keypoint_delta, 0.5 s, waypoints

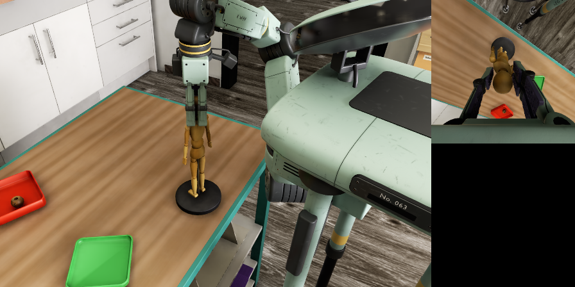R -37 459 695, 0 100 0, 4 0 -100, 39. Base. Camera 741, 1 62 78, 100 -1 0

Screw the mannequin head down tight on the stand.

R500500500467500488533500512 B500500500
